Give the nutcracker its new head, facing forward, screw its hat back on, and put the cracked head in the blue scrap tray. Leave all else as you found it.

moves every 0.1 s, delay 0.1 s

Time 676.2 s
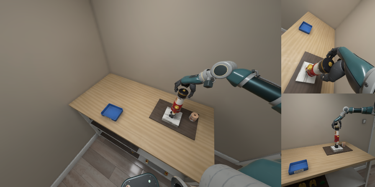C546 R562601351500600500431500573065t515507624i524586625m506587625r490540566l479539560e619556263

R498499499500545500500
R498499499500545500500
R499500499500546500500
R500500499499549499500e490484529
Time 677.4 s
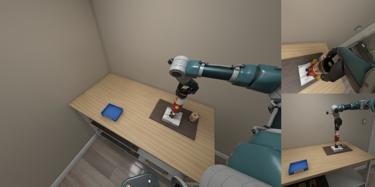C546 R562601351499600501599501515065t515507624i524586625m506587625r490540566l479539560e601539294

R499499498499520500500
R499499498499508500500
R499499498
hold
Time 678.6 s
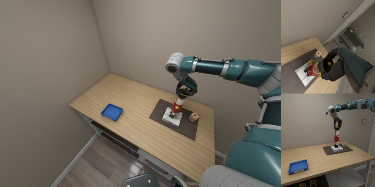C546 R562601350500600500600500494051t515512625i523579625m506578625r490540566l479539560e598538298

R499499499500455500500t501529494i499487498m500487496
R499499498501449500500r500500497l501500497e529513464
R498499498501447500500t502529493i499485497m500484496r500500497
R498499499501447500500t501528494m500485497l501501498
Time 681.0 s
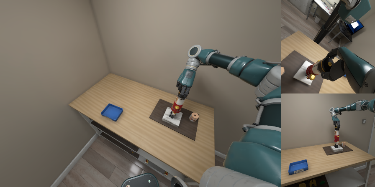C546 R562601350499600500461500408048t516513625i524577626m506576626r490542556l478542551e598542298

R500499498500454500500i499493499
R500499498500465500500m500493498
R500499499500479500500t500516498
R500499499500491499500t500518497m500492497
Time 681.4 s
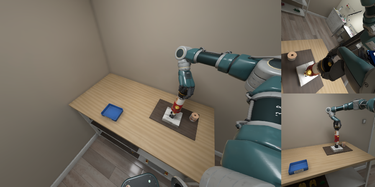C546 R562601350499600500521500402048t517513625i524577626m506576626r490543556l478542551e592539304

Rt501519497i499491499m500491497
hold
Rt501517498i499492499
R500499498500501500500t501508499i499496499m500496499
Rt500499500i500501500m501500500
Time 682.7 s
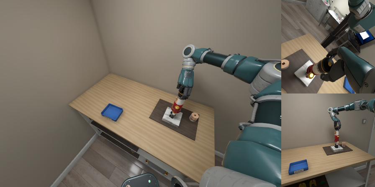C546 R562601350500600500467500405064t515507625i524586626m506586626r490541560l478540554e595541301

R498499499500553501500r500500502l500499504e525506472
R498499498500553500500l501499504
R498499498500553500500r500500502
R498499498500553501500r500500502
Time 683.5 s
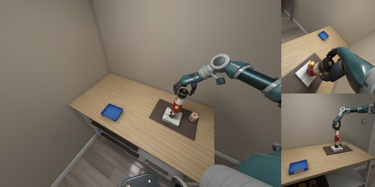C546 R562601351500600499405501532065t515507625i524587626m507586626r490541565l479539560e615551272

R498499499501546500500
R498499499500545500500
R499499499500545500500
R499499499500545500500
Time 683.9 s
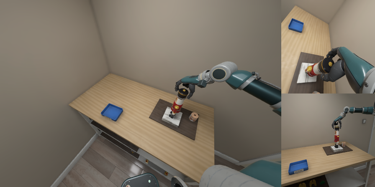C546 R561601351500600499447501585065t515507625i524587626m507586626r490540566l479539560e619556262

R499499498500544500500
R499499499500545499500
R499500499500548499500
R499500499500551499500
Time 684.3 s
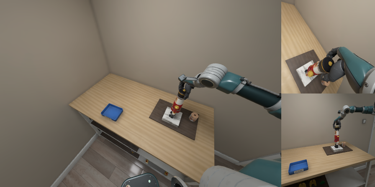C546 R562601351500600500510500599065t515507625i524587626m507586626r490540566l479539560e618555264

R500500499499553500500e481473542
R500499499499553499500
R501497499499553498500
R499500497498553499500e470481542
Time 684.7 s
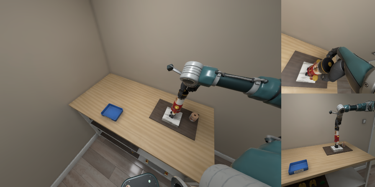C546 R562601351499600501576500564065t515507625i524587626m507586626r490540566l479539560e611545281

R500499497499554499500
R500498497499549499500
R499500497498538500500
R499499498499525500500e488496512
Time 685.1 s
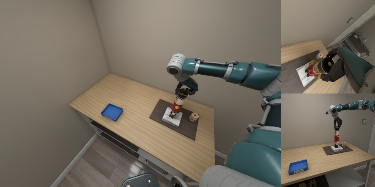C546 R562600350500600501600500497065t515507625i524587626m507586626r490540566l479539560e600539296

hold
hold
R499500497499500500500
R499500498
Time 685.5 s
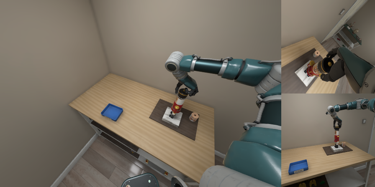C546 R562600350500600501598500482065t515507625i524587626m507586626r490540566l479539560e597538299

hold
Rt500504500i500496500m500495500
Rt500510500i500490500m500489500
R499500499500498500500t500511500i500489500m500495500
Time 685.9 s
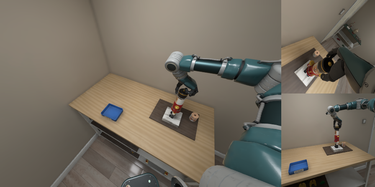C546 R562600350500600500598500481061t515509625i524585626m507584626r490540566l479539560e596538299

R499500499500497500500t500503500i500495500m500494500
R500499498500491500500t500502499m500497499
R500499498501482500500t501513498i499493499m499491498r500500498l500500498
R499499498501470500500t502525496i499488498m499488497r500500497l501500497
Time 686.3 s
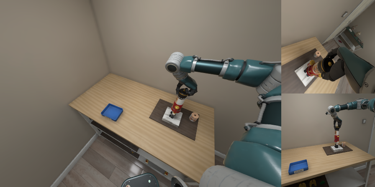C546 R562601350500600500600500492051t515512624i524578626m507577625r490540566l479539560e597539298

R499499499500458500500t502529494i499487497m500487496
R499499499500450500500t501530493i499485497m500485496r500500497l501501497e527510467
R499499499501448500500r500500497
R498499499501447501500t500528494l500500498
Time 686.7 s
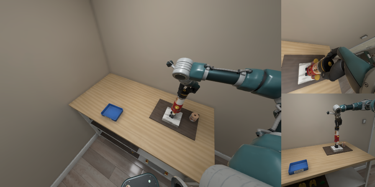C546 R562601350500600499585500552047t516515624i524577625m506576625r490540562l479540556e606541289

R498499499501447501500t500526495i499487498m500486497r500500497l500500498
R498499498501447500500t500523496i499488498m500487497l500500498
R497499498501448500500t500520497i499490499m500489498r500501497l500501498
R497500498501450501500t499515498i499491499m500490498l500501498
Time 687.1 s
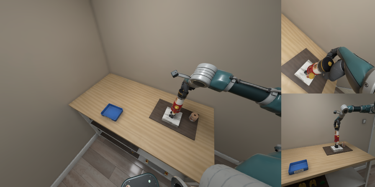C546 R562601351501600499524500597047t515515624i524577625m506577625r491540559l479540553e616551271

R497499498501453501500t500514498i499492499m500491498
R498499498500455501500t501513498r499501499l500501499
R498500498500456501500t502515498l500501499
R498499498500456501500t502517498i499491499m501490498r499501499
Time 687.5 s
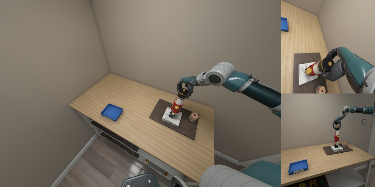C546 R562601351501600500456501590048t514514624i524577625m506577626r490541557l478541552e619556261

R498499498500455501500t502519497i499490498m500489497r500501499
R498499498500453501500t502520497m500488497r500502499
R499499498501451501500
R499499498501449501500t502521497
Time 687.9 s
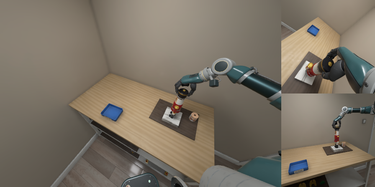C546 R561601351500600500410501543048t514514624i524576625m506576625r490543556l478542551e617554266

R499499498501447500500i498490499e480476542
R499499498500447500500
R500498498500447500500
R499499498500447500500e471488541
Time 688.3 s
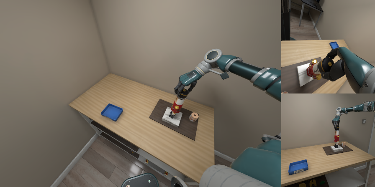C546 R562601350500600500405500468048t515514625i524577626m506576626r490543556l478542551e610546282

R499499498501447500500t501519497i499491498m501490497
R500499498501447500500t501518497e471491533
R500499498500447499500
R500499498500447499500t501519497i499491499
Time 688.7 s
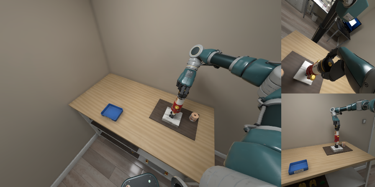C546 R562600350499600500456500410048t515513624i524576625m506576625r490543556l478542551e599541297

R500499498500451499500t501521497i499491499e482494516
R500499499501461499500t501523496m500489497
R500499499501474499500t501522496i498490498
R500498498501488499500t501521497m500490498
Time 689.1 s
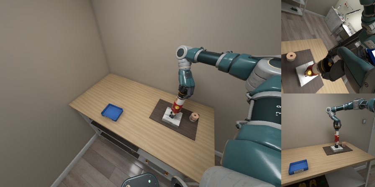C546 R562600350499600500518500402048t515514624i524576625m507576625r490543556l478542551e592539304

hold
R499497499
R499497499500500500500t501520497i499491499
R499497499
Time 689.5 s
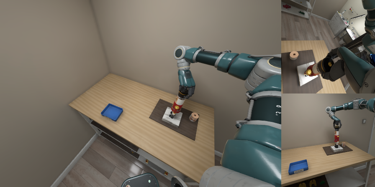C546 R562600350500600500524500403048t515514624i524576625m506576626r490543556l478542551e591538304

hold
hold
R499492498t501518497m500490497e498493500
R499485497e497486499
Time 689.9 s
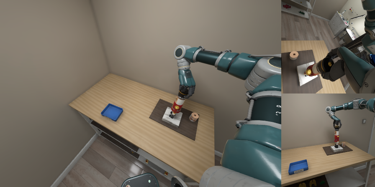C546 R562599350500600500524500403048t515514624i524576625m507576626r490543556l478542551e591538304

R501478492500503500500i499492499m500491498e500481494
R506478485500507500500e507482487
R516490472500516500500t501520497i498491499m500490498e523495475
R523505460500526500500e537512464
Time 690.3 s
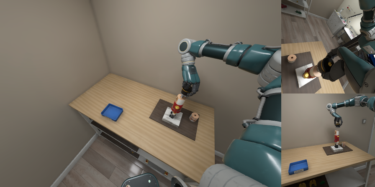C546 R564591346500600501517501401048t515514624i524576626m506576626r490543556l478542551e593531300

R524518460499535500500e541527459
R520524466499540500500t501518497m500490497e536535460
R515530475499542500500e530538461
R511533481500542500500e525536460
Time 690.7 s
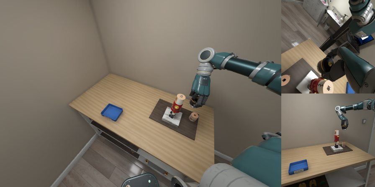C546 R574599331500600500465500406048t515514624i523577626m506576626r490543556l478542551e608540284

R509537485499542500500e521531461
R507540488500542500500
R506543492500542500500
R506546494500541500500
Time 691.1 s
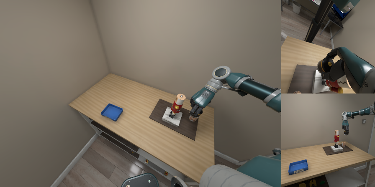C546 R578619326500600500412500452048t515513624i523576626m506576626r490543556l478542551e618556264

R505548496500540500500
R505550496501539500500e506503475
R506553495501535500500
R507556495501530500500
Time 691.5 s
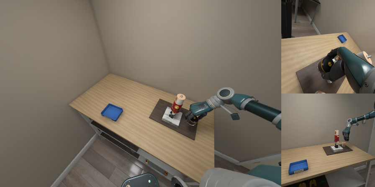C546 R581641324500600499400500506048t515513624i523576626m506576626r490543556l478542551e620558254

R505555497501522500500e499497513
R503551498501513499500e497497525
R502539499501506499500
R500525499
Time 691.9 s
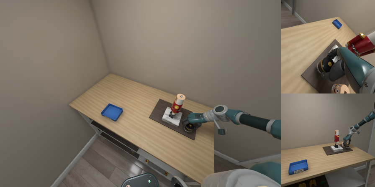C546 R583661323500600499404500529048t515513624i523576626m506576626r490543556l478542551e619557259

R499514499
R499508498
R499503499
Rt500518498m500491498
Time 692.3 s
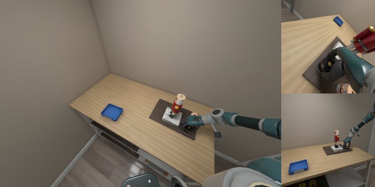C546 R583667323500600500404500529048t515513624i523576626m506576626r490543556l478542551e618558265

R499500499
hold
Rt500520497
Rt500515498i499494499m500493498
R499499499t500505500i500498500m500498500
R499498499t500499500i500501500m500501500
Rt500499500i500501500m500501500
R499496499t500498500i500502500m500502500
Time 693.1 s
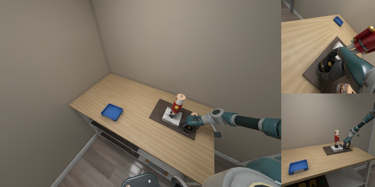C546 R583667324500600500404500529051t515512624i524578626m506577626r490543556l478542551e618558265

R499485499t500498500i500502500m500502500
R499471498t500495500i500507500m500507500r500499501l500499501
R499456497500503500500t500493500i500509500m500510500r500499502
R500446497500507500500t500495500r500498506l501498505
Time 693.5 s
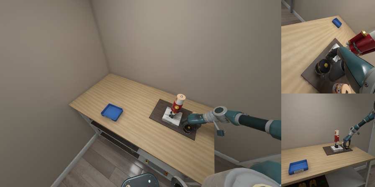C546 R583658323500600500404500529060t515508625i524583626m506582626r490543556l478541551e619558259

R500441497500514500500t500499500r500499504l501499504
R500440497499521500500m500501500r500499507l501498504
R499442498499528500500r500499505l500499504
R498445500499532500500r500499503e497477467
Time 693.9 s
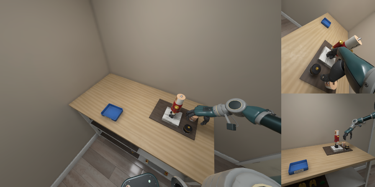C546 R584633323500600501415500552068t515505624i524588626m506588626r490541563l479539556e621555241

R495451505500533500500r500500502e496470480
R491456509500533500500r500500501e495464492
R488463513499532500500e496470501
R485468517499530500500
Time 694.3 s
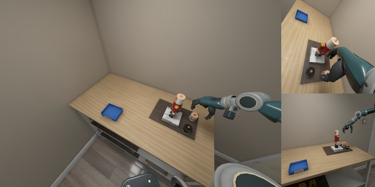C546 R582613326501600500449500586068t515505624i524588626m506588626r490540566l478539559e620543231

R483472520500529500500
R478473527500531500500
R473473534501532500500
R469475540501528500500
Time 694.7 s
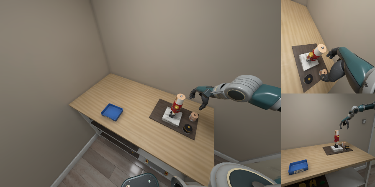C545 R574601336501600499490501600068t515505624i524588626m506588626r490540566l478539559e620540239

R469481540501523500500
R476497530500515500500
R485510516500508500500
R493511505500504500500
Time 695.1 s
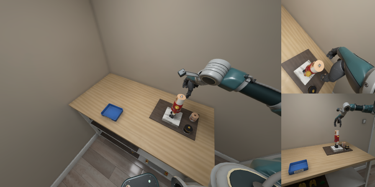C546 R563596350500600500519500598068t515506625i524588626m506588626r490540566l478539559e618553264

hold
R499501498
hold
hold
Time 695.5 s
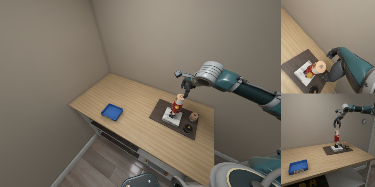C546 R562599351500600500522500598068t515506625i524588626m506588626r490540566l478539559e617555268

hold
R497508499t500502500i500499500m500498500
R496517499t500504500i500500499m500498499
R497522499t501513500i500495500m500494499r500500498l501501499
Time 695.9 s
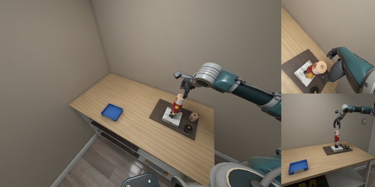C546 R562601351500600500521500598066t515506625i524587626m506587626r490540566l478539559e617556268

R498522499t500501500i500501500m500499500r499500500l501500501
R499521498t500497500i500499500m500501500r500500501
R499518498i500501500r500500501l500500501
R499511499
